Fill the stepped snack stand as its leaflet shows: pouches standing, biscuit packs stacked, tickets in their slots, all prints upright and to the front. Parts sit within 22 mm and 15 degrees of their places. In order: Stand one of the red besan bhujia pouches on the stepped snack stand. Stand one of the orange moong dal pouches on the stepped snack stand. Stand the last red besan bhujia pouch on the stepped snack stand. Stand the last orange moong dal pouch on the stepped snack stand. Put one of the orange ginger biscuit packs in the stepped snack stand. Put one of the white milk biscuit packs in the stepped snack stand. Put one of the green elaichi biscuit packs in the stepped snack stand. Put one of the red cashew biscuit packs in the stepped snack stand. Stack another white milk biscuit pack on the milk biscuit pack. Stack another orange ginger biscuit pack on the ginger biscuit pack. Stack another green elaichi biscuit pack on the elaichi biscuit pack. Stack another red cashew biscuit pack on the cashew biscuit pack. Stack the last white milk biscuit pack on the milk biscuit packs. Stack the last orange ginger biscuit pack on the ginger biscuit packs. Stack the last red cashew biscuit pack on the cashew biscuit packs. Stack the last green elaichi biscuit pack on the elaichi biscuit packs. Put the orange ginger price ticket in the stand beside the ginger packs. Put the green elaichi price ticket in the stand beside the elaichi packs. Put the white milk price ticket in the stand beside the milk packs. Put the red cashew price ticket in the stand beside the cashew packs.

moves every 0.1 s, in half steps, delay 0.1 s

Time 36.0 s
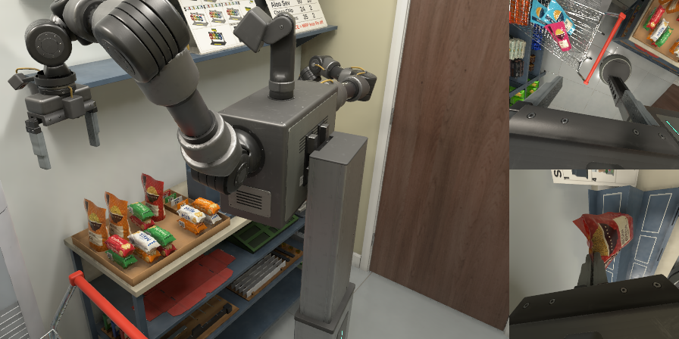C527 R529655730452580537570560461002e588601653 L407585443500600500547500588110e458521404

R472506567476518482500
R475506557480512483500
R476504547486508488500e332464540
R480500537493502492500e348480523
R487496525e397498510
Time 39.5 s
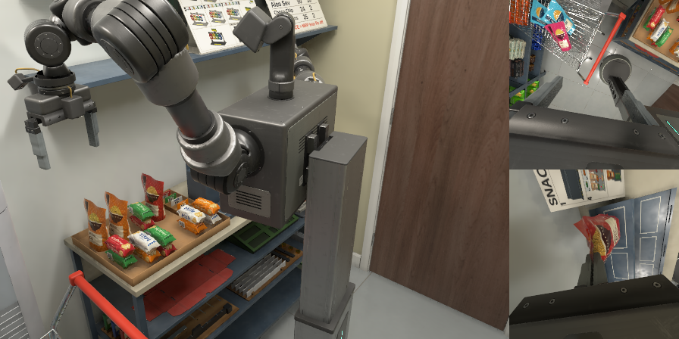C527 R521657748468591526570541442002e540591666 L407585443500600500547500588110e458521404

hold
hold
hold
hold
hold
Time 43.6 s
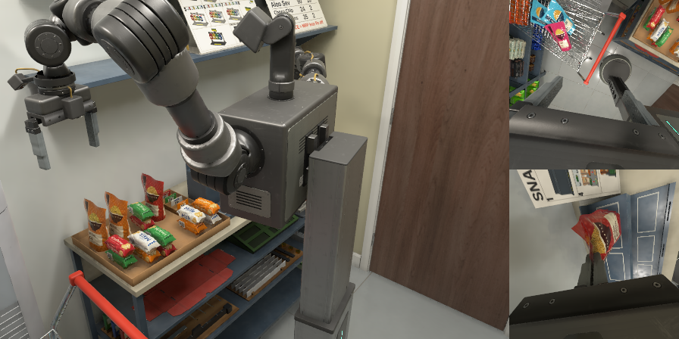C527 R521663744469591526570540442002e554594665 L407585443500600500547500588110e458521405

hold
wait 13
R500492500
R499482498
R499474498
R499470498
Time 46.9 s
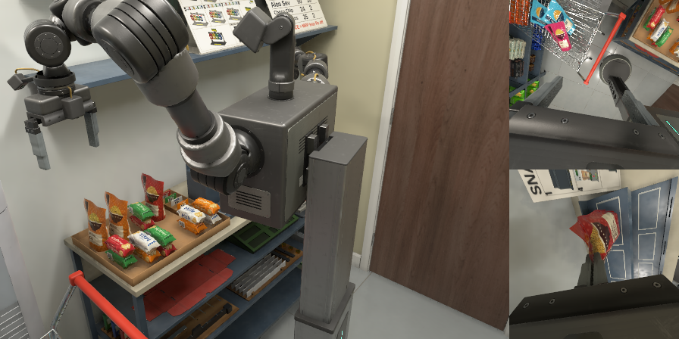C527 R519664742469591526570541442002e556594665 L407585443500600500547500588110e458521405

hold
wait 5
R500500500500500500540
R500500500500500500540
R500500500502500499540
R500500500502500499539
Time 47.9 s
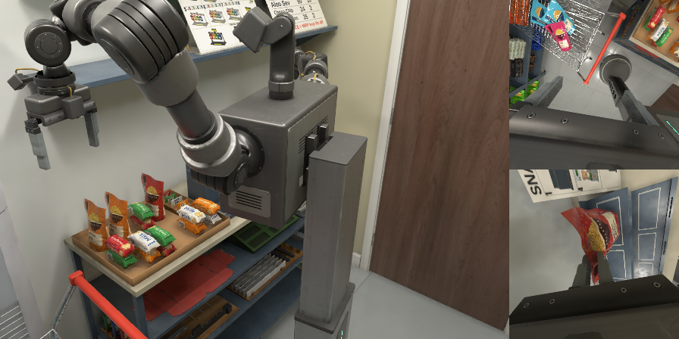C527 R519664742469591526570541442028e556594665 L407585443500600500547500588110e458521405

R500498500500500500500
hold
R499500498
hold
R500490500
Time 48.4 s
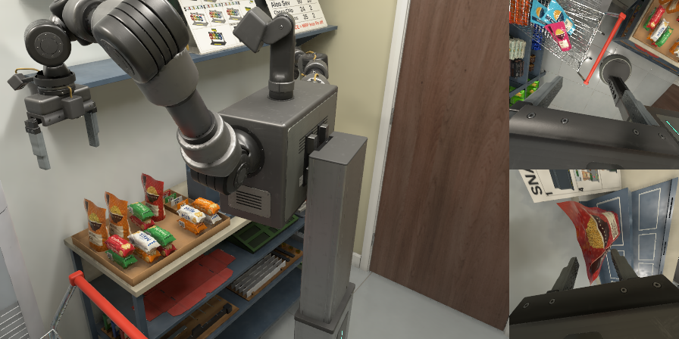C527 R519664742469591526570541442060e557594665 L407585443500600500547500588110e458521405

R500472500
R497454497
R493444490500498500500
R477456473502492499500
R454490451506488498500
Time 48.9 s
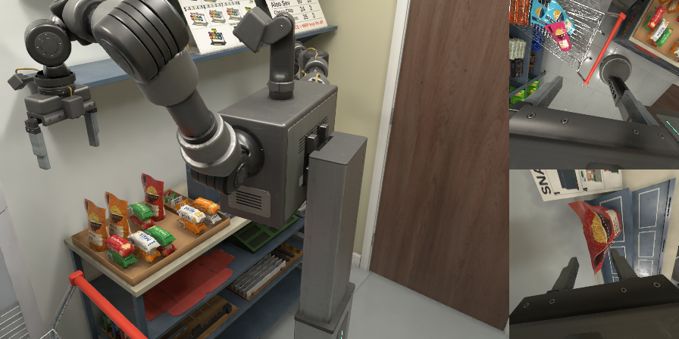C527 R518655742468591526571541442060e557591665 L407585443500600500547500588110e458521405

R439518435508484500500
R428534421509482502500
R419542410509480502506
R413548405505478496500
R412552403501476489500
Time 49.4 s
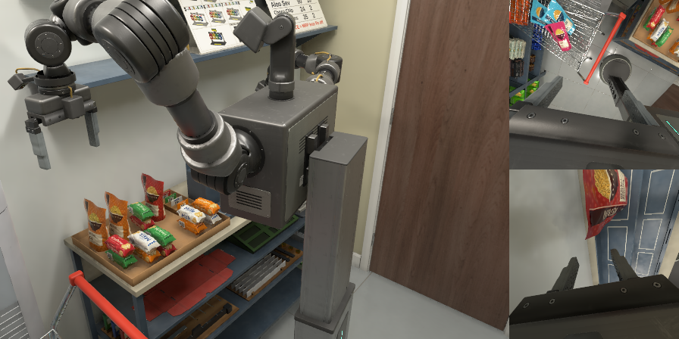C527 R500660722465589528579544458063e569595662 L407585443500600500547500588110e458521405

R412548401500476485500
R412542401500474485500
R414530401503474489500
R413520399505472490500e432490510
R409510398508472493500
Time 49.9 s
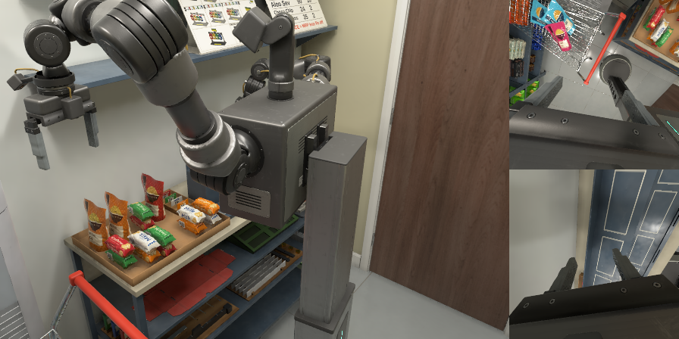C527 R477671696470593523591535478066e554595665 L406585443500600500547500588110e458521405

R408502402509472495500
R407498398510472497500
R408494400510472497500
R408490400510470499500e408486494
R408488400511470501500e400484488
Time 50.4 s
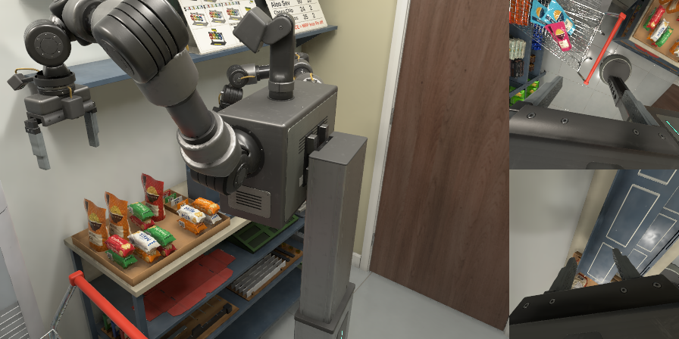C527 R453671670468592523595532505066e531593666 L407585443500600500547500588110e458521405

R408486400511470503500e399486482
R409486400511472503500e394490475
R408492400511472501500e392494468
R406498401511472501500e385494457
R408508402510472499500
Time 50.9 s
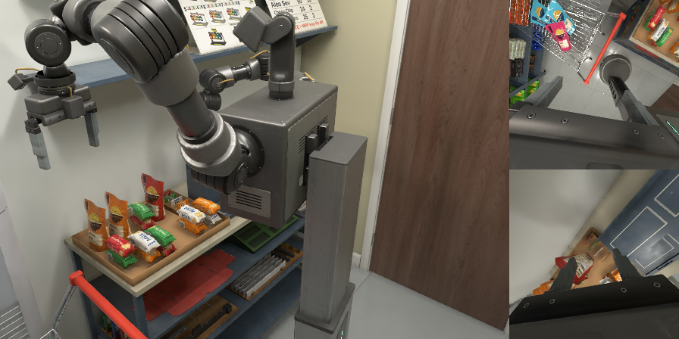C527 R429668644461589523589531532066e503590658 L407585443500600500547500588110e458521404

R410514402510472499500
R409518400511472497500
R410518402512474498500
R409518400510476499500e403510419
R410518402510476499500e407508411
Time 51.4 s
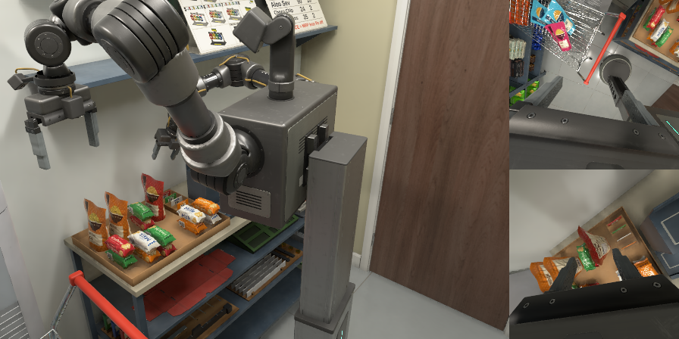C527 R407672621457588522580525554066e480592644 L407585443500600500547500588110e458521405

R412520403514476492500e407504392
R415522404519478486500
R418518408522480483500
R422518413521482481500
R437512429515486487500
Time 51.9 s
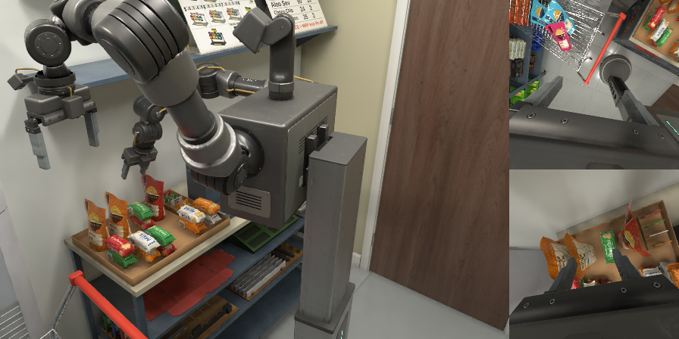C527 R385677596461588526569509572066e456594614 L407585443500600500547500588110e458521405

R456508451510490497500
R475504474
R489502493
hold
R498502501
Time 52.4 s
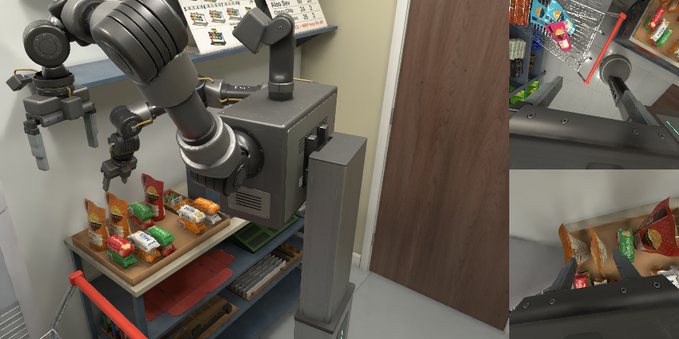C527 R374679584464588530563500577066e448597593 L407585442500600500547500588110e458521405

hold
hold
hold
R502498501
hold
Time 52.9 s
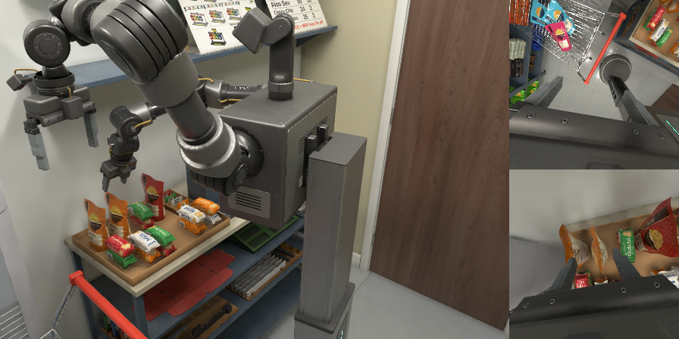C527 R373680583463588530563500577066e448598592 L406585442500600500547500588110e458521405

hold
hold
hold
R498500501
hold
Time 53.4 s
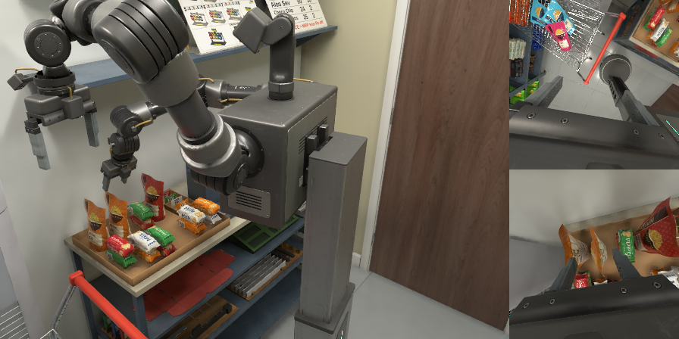C527 R374679584463588530563500577066e448597592 L407585443500600500547500588110e458521405

hold
hold
R493516511
R485534519500498500500
R484556522
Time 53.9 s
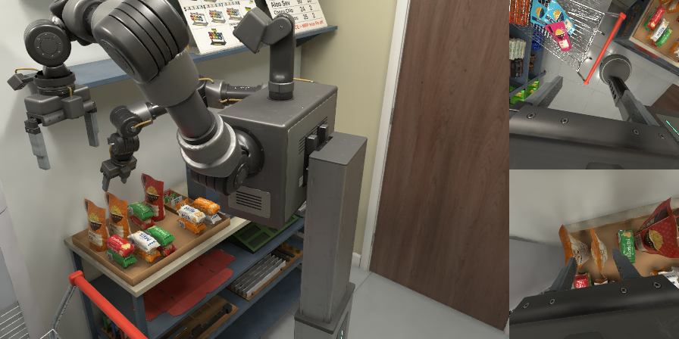C527 R373682585464588530563500577066e448600592 L407585443500600500547500588110e458521405

R487566519
R493566511
R497554503
R500544500
R502538499
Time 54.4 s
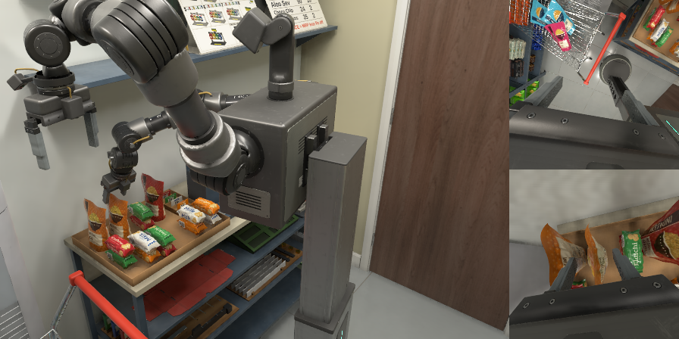C527 R370696588463588529563500578066e448610588 L406585443500600500547500588110e458521405

R500522500
R500508500
hold
R500500500500500500460
R500500500500500500460
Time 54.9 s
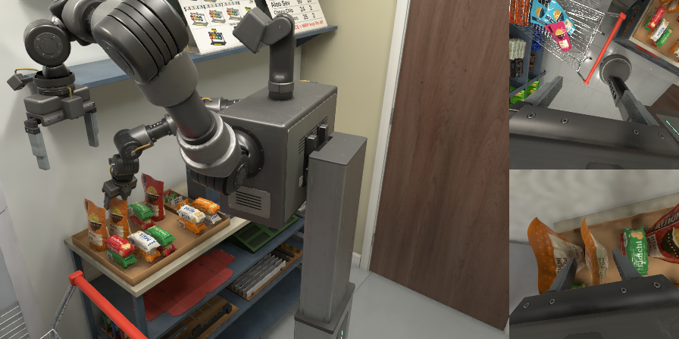C527 R370701588463588530563500578066e448614586 L406585443500600500547500588110e458521405

R502500499500500500460
R500500500500500500460
R501498502500500500460
R500500500500500500471
hold
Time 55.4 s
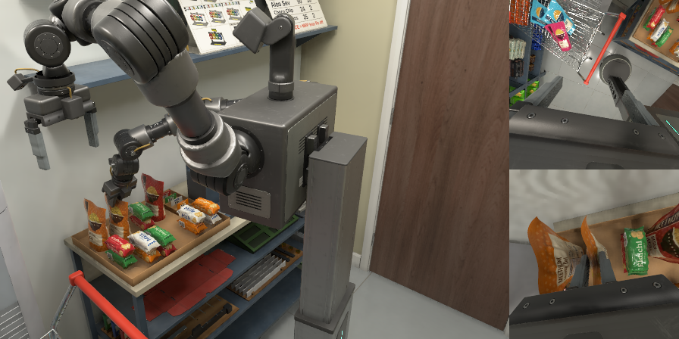C527 R370701588463588530563500578006e448614586 L406585443500600500547500588110e458521405

hold
R500496500
R500484500
R501468502
R502450501
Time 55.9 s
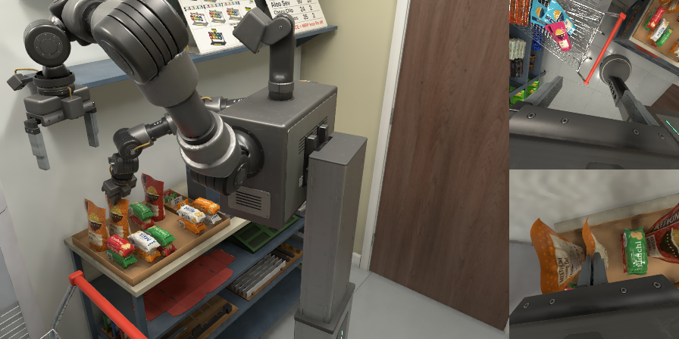C527 R370698588463588530563500578002e448612587 L406585443500600500547500588110e458521405

R502438499
R500440500
R500454500
R502474499
hold
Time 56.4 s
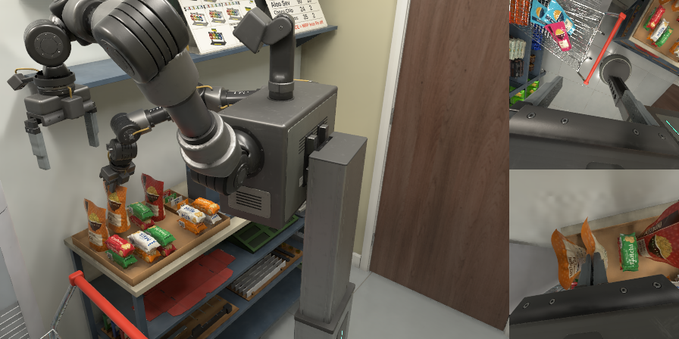C527 R370686588463588530563500578002e448604591 L407585443500600500547500588110e458521405

hold
hold
hold
hold
hold
